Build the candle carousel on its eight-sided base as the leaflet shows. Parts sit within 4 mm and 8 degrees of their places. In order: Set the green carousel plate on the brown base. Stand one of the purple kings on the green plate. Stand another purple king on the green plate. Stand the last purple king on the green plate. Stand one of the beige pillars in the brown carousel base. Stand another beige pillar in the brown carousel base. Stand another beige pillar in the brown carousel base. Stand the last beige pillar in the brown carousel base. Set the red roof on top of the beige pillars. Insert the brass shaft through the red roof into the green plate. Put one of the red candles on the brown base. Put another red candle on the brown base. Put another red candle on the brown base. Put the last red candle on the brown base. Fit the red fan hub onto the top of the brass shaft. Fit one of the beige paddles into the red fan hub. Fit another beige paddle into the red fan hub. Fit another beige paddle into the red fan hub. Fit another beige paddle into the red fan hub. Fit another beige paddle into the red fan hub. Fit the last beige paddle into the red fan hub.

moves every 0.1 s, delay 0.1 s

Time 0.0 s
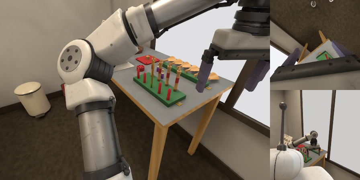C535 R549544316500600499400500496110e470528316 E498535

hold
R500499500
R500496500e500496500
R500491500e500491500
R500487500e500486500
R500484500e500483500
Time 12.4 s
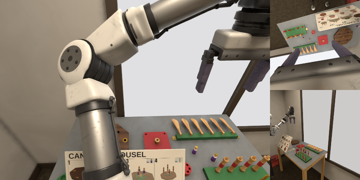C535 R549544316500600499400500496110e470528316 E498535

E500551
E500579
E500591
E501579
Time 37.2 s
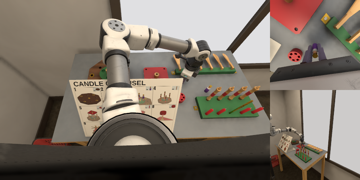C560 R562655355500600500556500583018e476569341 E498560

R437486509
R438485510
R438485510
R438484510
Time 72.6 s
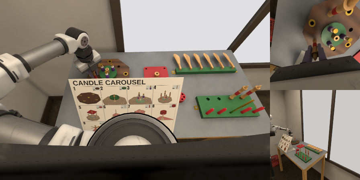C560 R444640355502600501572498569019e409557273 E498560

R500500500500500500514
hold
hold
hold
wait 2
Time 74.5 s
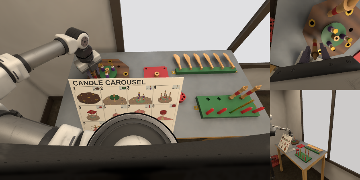C560 R444640355502600501572498569033e409557273 E498560

R500490500
R500480500
R500473499
R501472498
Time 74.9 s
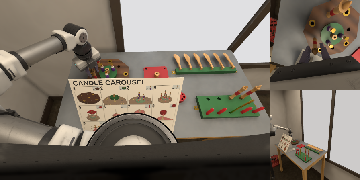C560 R444634355501600502572498569033e409555273 E498560

R506469497
R516467495500502499500
R534469492500507500500
R550475490499511500507
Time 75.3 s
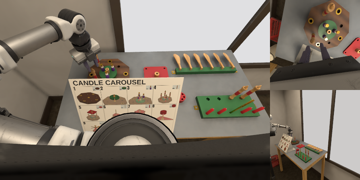C560 R448621353502600502574497568033e410548270 E498560

R561485489499516500500
R566494490499519500500
R567500490500521500500
R568502491500521500500e515501541
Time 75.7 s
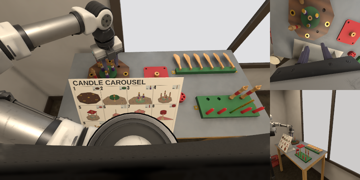C560 R474615348501600501588499548040e414542278 E498560

R567504492500521500500
R567506493499521500500
R567507493499521500500
R568506493500521499500
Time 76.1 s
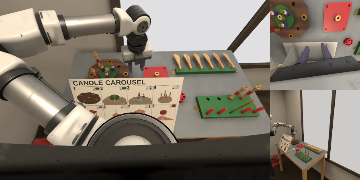C560 R502617345501600500598499519040e423542297 E498560

R568505493500521499500
R568504493500521500500
R568504493500521500500
R567503493500521499500
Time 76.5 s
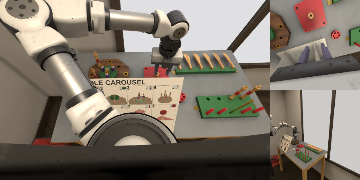C560 R530620342500600499599500488040e441543318 E498560

R567502493500521499500
R568501493501521500500
R568500492501521500500e564509526
R568498492500521500500
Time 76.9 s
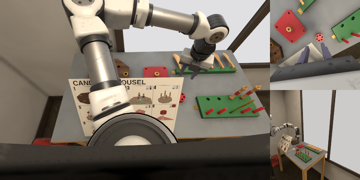C560 R558621338500600500591500459040e466545334 E498560

R567498491500521499500
R567497490501521499500
R567497489501520499500
R567497489500518500500
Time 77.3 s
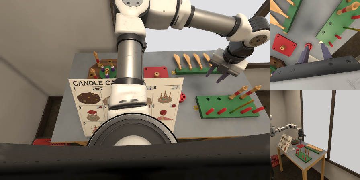C560 R586620334500600500574500433040e493549340 E498560

R565499489500513500500
R562500490501508499500
R553502491501504499500
R543504494
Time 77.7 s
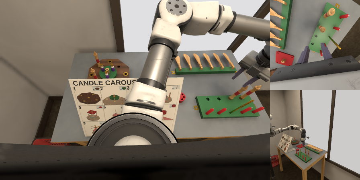C560 R613620330499600500562500421040e520553338 E498560

R529506497500500499500
R518507500
R508505501
hold
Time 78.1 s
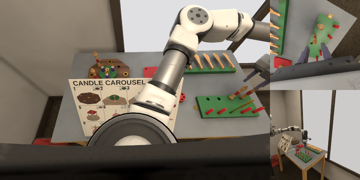C560 R624623328500600500561500421040e534556333 E498560

hold
hold
hold
R500508502
R500517502
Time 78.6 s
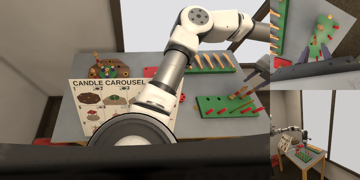C560 R624623328500600500561500421040e534556333 E498560

R500523502
R501525501
R500525501
R500525500
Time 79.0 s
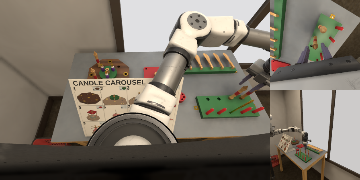C560 R624631329500600500561500421040e535560334 E498560

R500521500
R500516500500500500460
R500509500
hold
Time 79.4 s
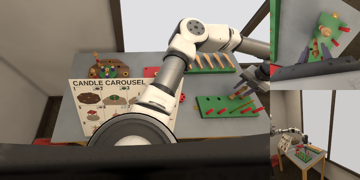C560 R624640329500600500561500421040e535565334 E498560

hold
R500500500
hold
hold
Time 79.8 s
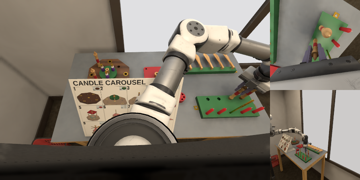C560 R624641329500600500561500421019e535565334 E498560

hold
R500489500
R500478500
R497474500
R490478502
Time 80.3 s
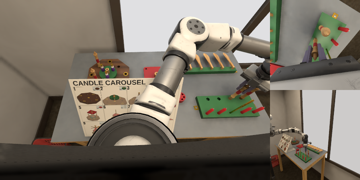C560 R624637329500600500561500421019e535563334 E498560

R475481507
R460483512
R447486517
R440490520
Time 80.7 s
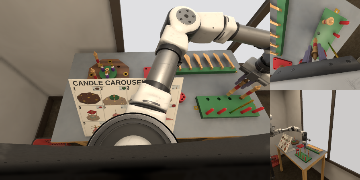C560 R615628332500600500561500421019e525557337 E498560

R437494522500500501500
R436497523
R436499523
R436500523
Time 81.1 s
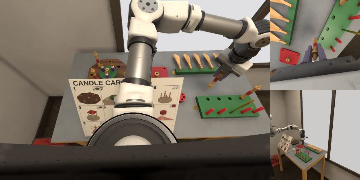C560 R589625341501600500561500421019e499553341 E498560

R437502523e441500493
R437503524e443504490
R437504524499500501500
R437504524
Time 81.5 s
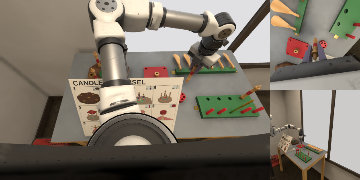C560 R566625349501600500561500421019e474553338 E498560

R437504523500500501500
R437504523
R437504523
R437505523
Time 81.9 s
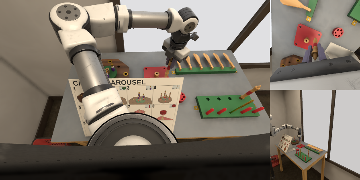C560 R537627360500600500561500421019e452554330 E498560

R438505523
R438504523
R437504523
R437504523
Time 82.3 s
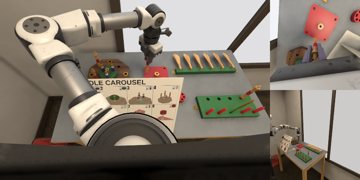C560 R511629370501600500561500421019e437555319 E498560

R439503522
R442502521500500501500
R450503517
R460504514
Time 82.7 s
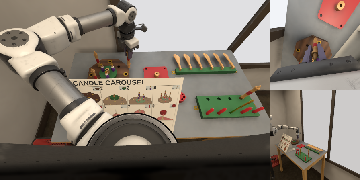C560 R488630378501600500561500421019e428557311 E498560

R473506510
R484507507
R493505504
hold
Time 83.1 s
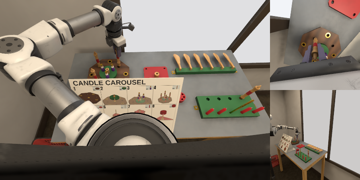C560 R473633384500600500561500421019e425559308 E498560

hold
hold
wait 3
R500504500
R500508500
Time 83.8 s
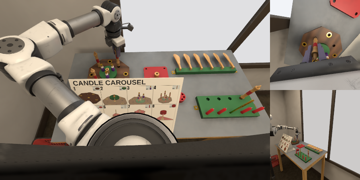C560 R472633385500600500561500421019e425560308 E498560

R500508500
R500507500
R500507500
R500509500
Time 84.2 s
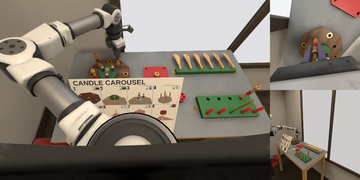C560 R472636384500600500561500421019e425561309 E498560

R500510500
R500510500
hold
R500502500
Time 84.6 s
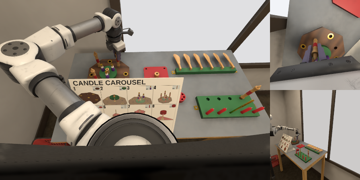C560 R472640384500600500561500421019e425563309 E498560

hold
hold
R500501500500500500514
hold
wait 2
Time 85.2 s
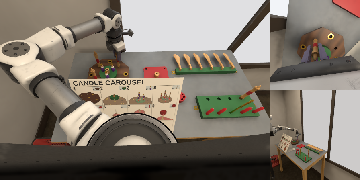C560 R472640384500600500561500421031e425563309 E498560

hold
hold
hold
hold
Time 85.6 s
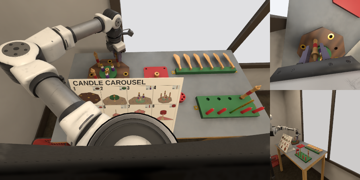C560 R472641384500600500561500421033e425563309 E498560

hold
hold
hold
R500490500
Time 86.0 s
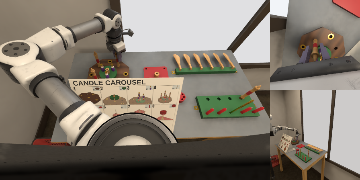C560 R472641384500600500561500421033e425563309 E498560

R500480500
R500474500
R502472500
R507469501
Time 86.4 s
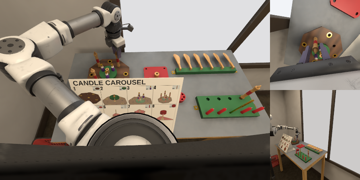C560 R472634385500600500561500421033e425560308 E498560

R515467501
R531474498
R546483494500501500507
R558493490500503500500
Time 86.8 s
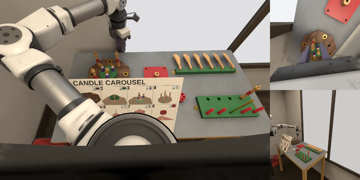C560 R481621384500600500561500421033e428553310 E498560

R563500487500506500500
R564505483500508500500
R564506481500508500500
R564506480500508499500
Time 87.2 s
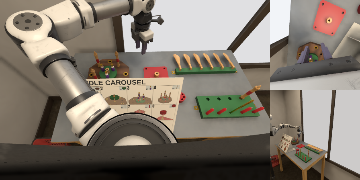C560 R507620378499600500554501416040e437551319 E498560

R563505479499509499500
R562505478499509500500
R563505477500509500500
R563504477500508499500
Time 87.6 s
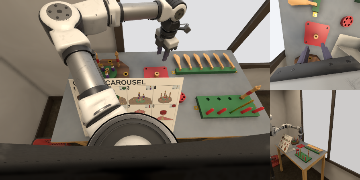C560 R530622370499600500544500410040e451552329 E498560

R563502477500508499500e543506520
R563501476500509499500
R563501476500509500500
R562500476500509500500
